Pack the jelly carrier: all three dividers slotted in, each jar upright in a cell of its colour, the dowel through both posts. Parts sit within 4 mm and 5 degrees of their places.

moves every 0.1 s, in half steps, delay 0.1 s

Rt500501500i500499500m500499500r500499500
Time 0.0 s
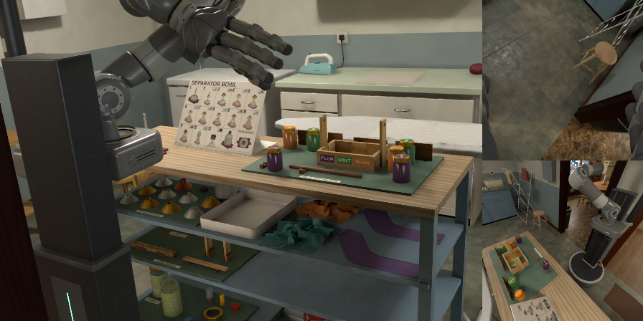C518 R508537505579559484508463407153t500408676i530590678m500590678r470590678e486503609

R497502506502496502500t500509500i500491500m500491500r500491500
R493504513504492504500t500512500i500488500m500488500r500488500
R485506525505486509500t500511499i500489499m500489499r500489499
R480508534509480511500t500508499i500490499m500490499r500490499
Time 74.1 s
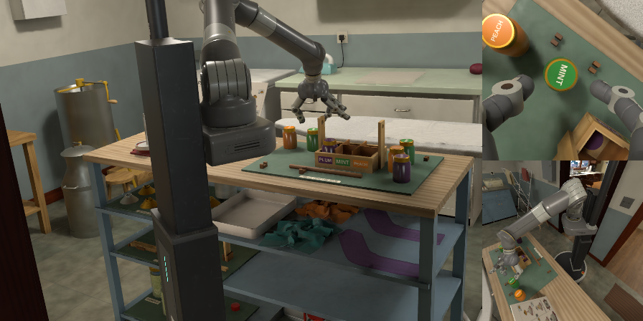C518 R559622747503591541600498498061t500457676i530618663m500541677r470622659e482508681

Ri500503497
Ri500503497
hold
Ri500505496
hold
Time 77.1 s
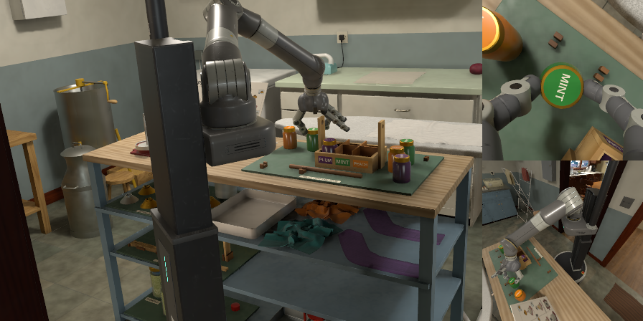C518 R560634750504591540600497498041t500466676i530620661m500530678r470622660e484515685

R500486500t500518495i500491506m500474491r500491507
R500472500i500492506r500492506e490488495
R500458498i500492505r500492505e489482493
R500454498t500517495i500492505r500494504
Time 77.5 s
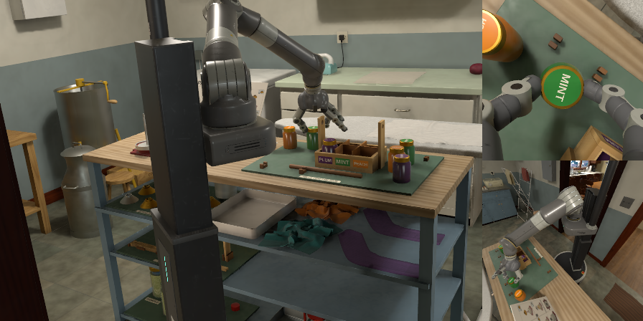C518 R559630750504591541600497498040t500467675i530611668m500530677r470612668e483513684

R500460500i500496502m500475492
R500470500i500495502r500495503
R500484500t500516496i500495502r500496502
Ri500494503
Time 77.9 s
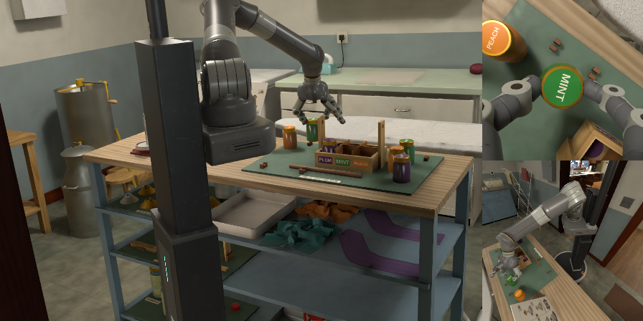C518 R560623750504591540600497498040t500467675i530602673m500530678r470605672e482509682

Ri500494503m500476492r500497501
Ri500495502r500496502
R500496498t500515496m500477493r500496502
R500480496i500498501r500496502
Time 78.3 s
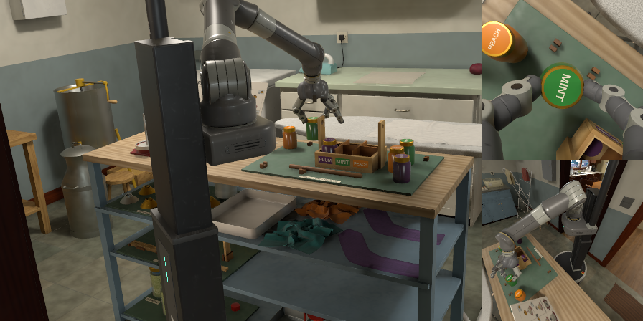C518 R560622750504591540600497498041t500467676i530596676m500530678r470600674e482509682

R505462490m500478493
R519448474500494500500t500514496r500497501
R535446453500490500500
R549458435500488502500e541464476
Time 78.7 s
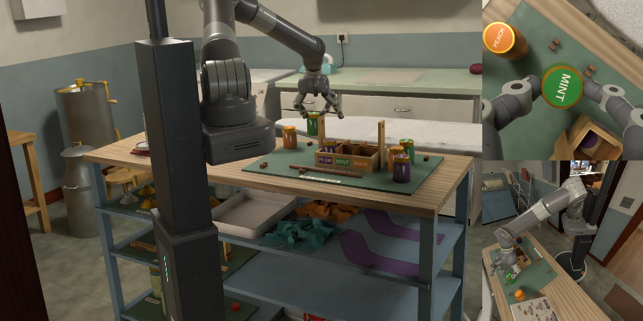C518 R562614747503591541600497501041t500467676i530595676m500530678r470596676e485502678

R556476423500484502500r500498500e553474477
R554490427500484500500e556480480
R549496433500486500500e552484481
R542496442500488500500
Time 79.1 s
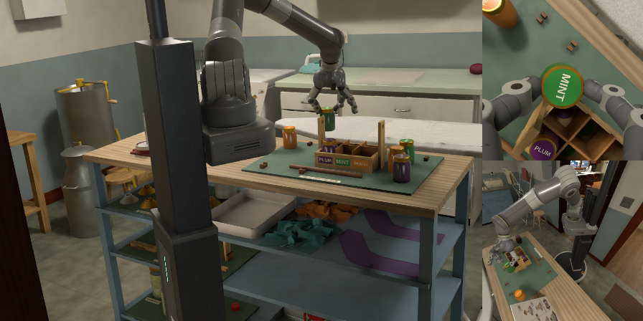C518 R572610733498591541599497510041t500467676i530595676m500530678r470594676e493498674

R538498448500490502500
R538500448498490502500
R542502444498488500500
R544508440500488500500e547502489
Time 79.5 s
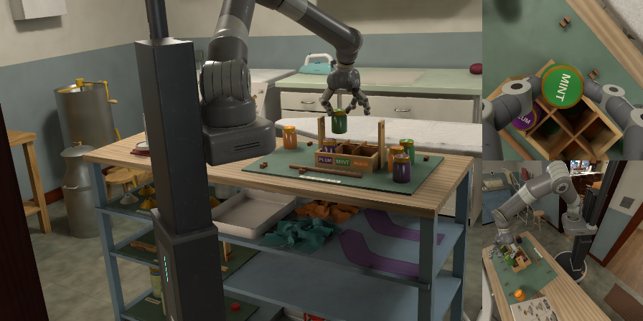C518 R582610719494591540598498520041t500467676i530595676m500530678r470594676e506495670

R542514440500488500500e549508491
R531520457500492500500
R516520478500496500500
R505512490
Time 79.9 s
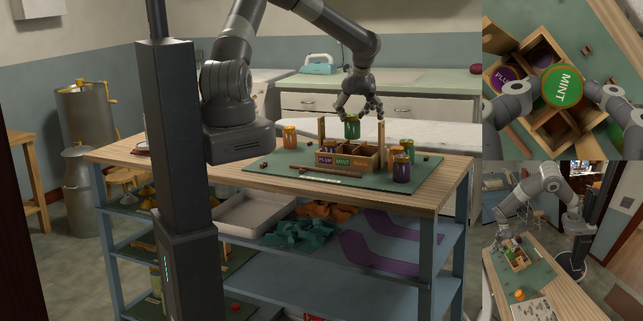C518 R590614709491591540596498527041t500467676i530595676m500530678r470594676e515497668

hold
hold
R502508498
R502522500
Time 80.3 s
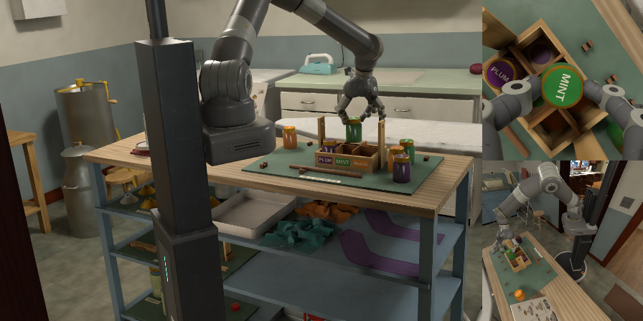C518 R591615708491591540596497528041t500467676i530595676m500530678r470594676e515498669

R500532500
R500536500
R498540498
R500544498e511528515
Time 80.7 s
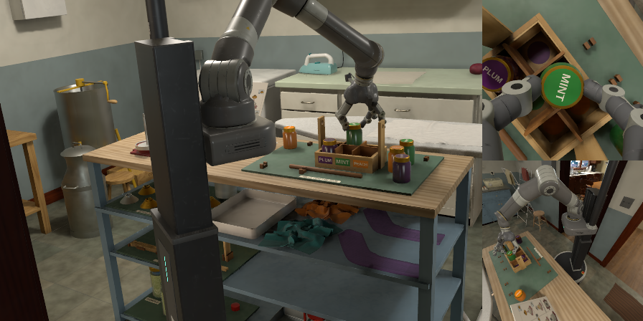C518 R591621708491591540596498528041t500467676i530595676m500530678r470594676e517501670

R500536500
R500526500
R500518498
R500514498
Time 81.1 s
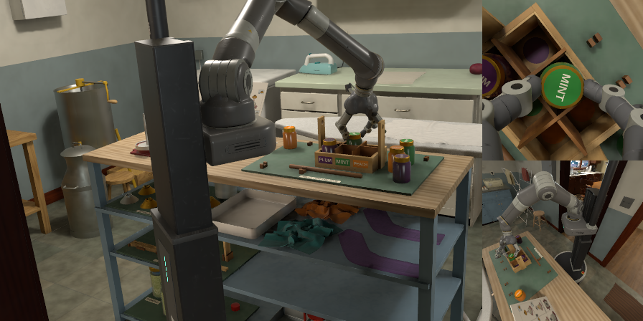C518 R591630708491591540596498528041t500467676i530595676m500530678r470594676e520507673

R500506500
hold
hold
R500502500t500511497m500483495
Rt500504499m500494499
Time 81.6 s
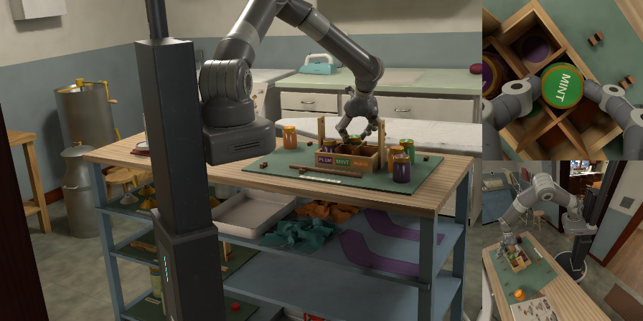C518 R591632708491591540596497528041t500467676i530595676m500530678r470594676e520507673

Rt500499500m500501500
Rt500498500m500502500
Rt500497500m500503500
R500500500t500496500m500504500
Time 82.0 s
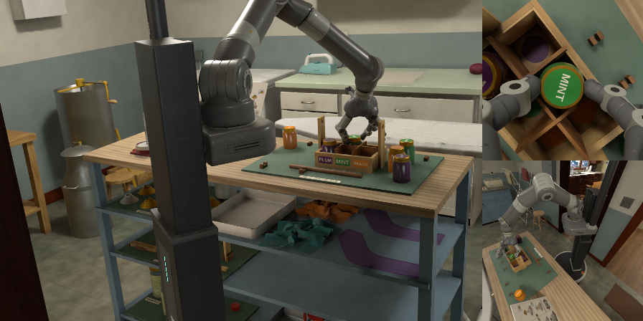C518 R591632708491591540596497528045t500465676i530595676m500533678r470594676e520507673

Rt500496500i500504498r500504498
Rt500496500
Rt500496500
Rt500496500
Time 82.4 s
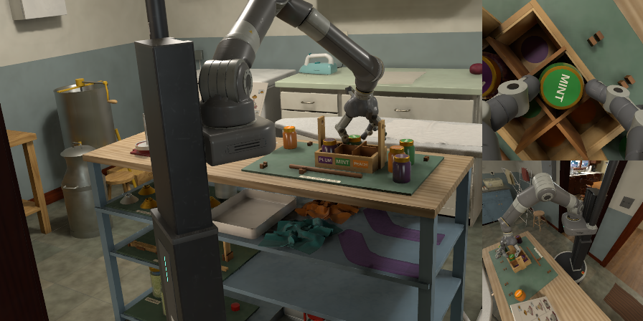C518 R591632708491591540596497527051t500462675i530598675m500536678r470597674e520507673

Rt500496501
Rt500495501
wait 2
R498482498t500495501
R498460498t500491501i500508496m500504500r500508496
R500438498t500495500i500515491m500505500r500513493
R502424496t500498500i500519488m500505500r500519489e480460480
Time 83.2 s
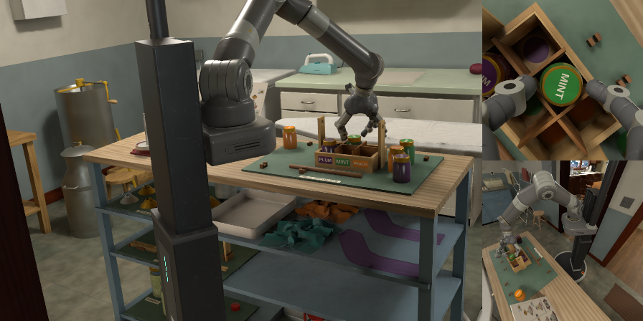C518 R591626708491591540596497527058t500457676i530602673m500538678r470601672e518502671

R512414483504504502500i500516489e485454470
R522414464510510503500i500512491r500511492e498452460
R536430439516518504500i500508494r500509493e515456453
R548454423517524506500
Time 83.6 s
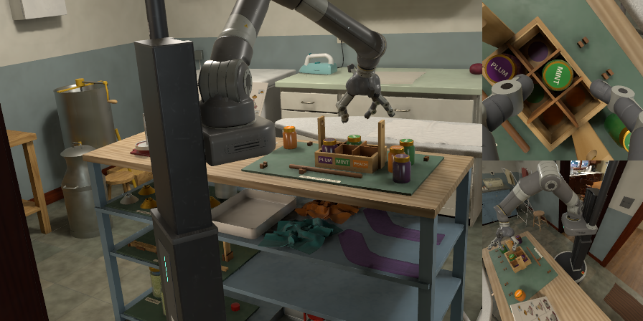C518 R594608703493589545598497522063t500456676i530621660m500541678r470618662e517492663

R555476413520526504500i500502498
R555490411524528502500
R556498409524528502500i500502498r500501499e555498457
R554506409522528500500i500504496e556508464
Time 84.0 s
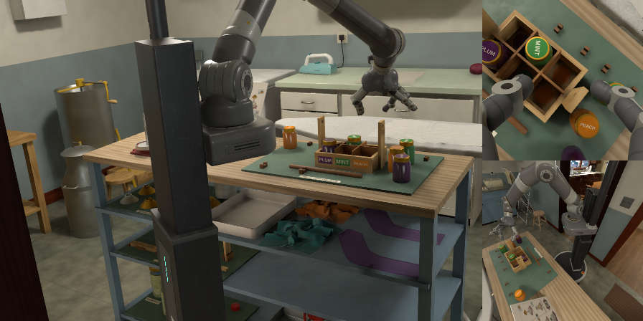C518 R606603684501581559600497501063t500456676i530621660m500541678r470624657e528489652

R548528421520526500500e561520472
R541552432516522500500
R529572457510514499500i500503497
R512578481506506499500
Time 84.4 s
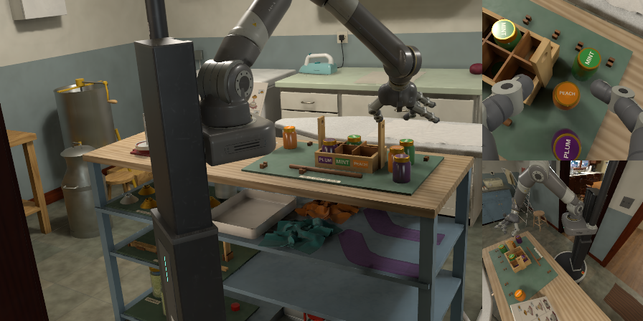C518 R617610668513572568599499483063t500456676i530622660m500541678r470625657e542496648

R502564496
R498542498
R498520498i500503497
hold
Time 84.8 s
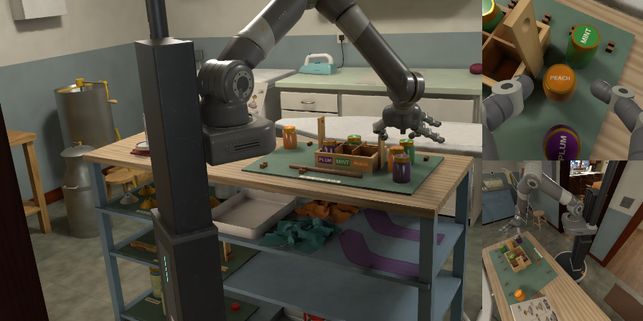C518 R617623666514570570598499482063t500456676i530621660m500541678r470625657e547502648

hold
Ri500503497
hold
Ri500503497
R501508506i500503497
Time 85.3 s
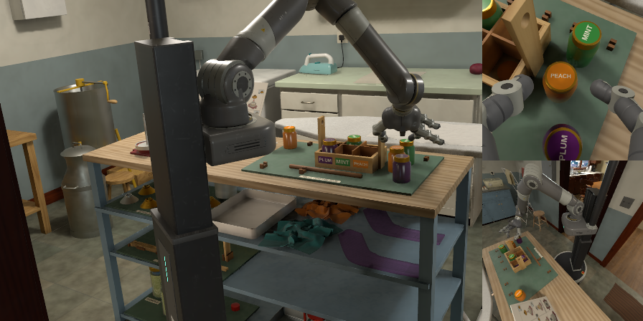C518 R617623666514571570598499482063t500456676i530619662m500541678r470625657e547502648

R503524514i500506495e502522518
R504536521
R504538522
R504534519
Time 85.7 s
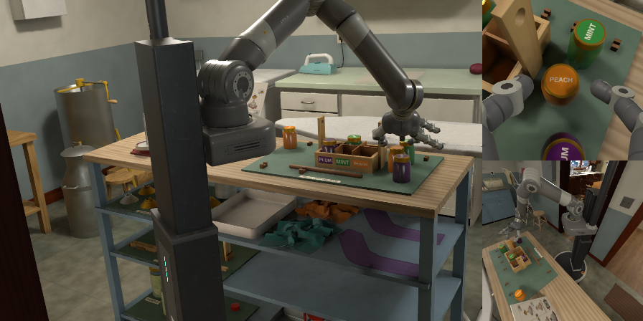C518 R618629670514571569598499482063t500456676i530623658m500541678r470625657e549508652

R502530516
R501522512
hold
hold
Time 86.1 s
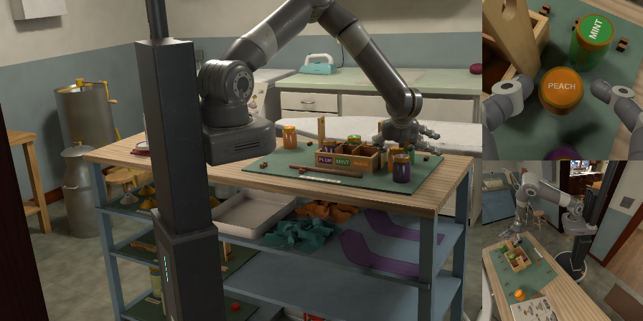C518 R618634673514571570598499482063t500456676i530624657m500541678r470625657e550511653

hold
Rt500509500m500492500
Rt500512500m500488500
Rt500501500m500499500
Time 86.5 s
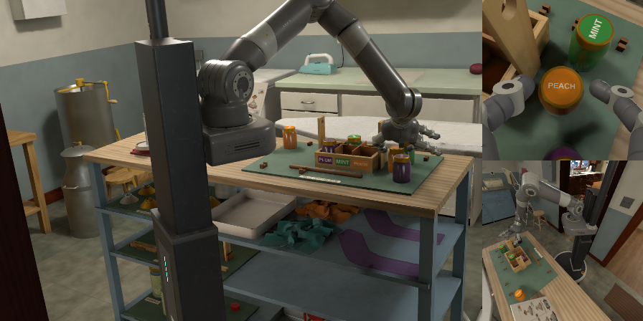C518 R618634673514571569598499482052t500461676i530624657m500536678r470625657e550511653

Rt500508498i500499501m500489498r500497503
Rt500518495i500496504m500475492r500493506
Rt500528491i500492507m500461485r500493506
Rt500527491i500491507m500462484r500492506
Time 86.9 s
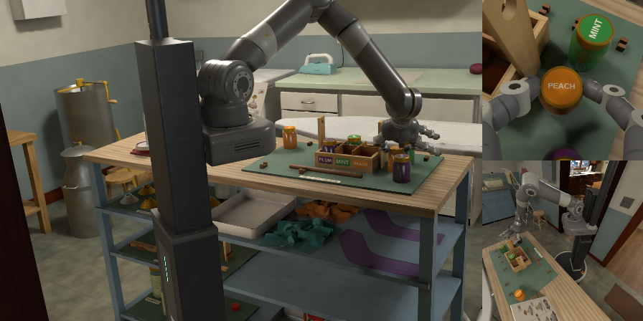C518 R618634673514571569598499482041t500466675i530621661m500530677r470620661e550511653

Rt500527491i500492506r500492506
R500492500t500525492i500492506m500464486r500492506
R500480500t500524492i500492505m500466486r500492505
R500466500t500523493i500492505m500467488r500492505
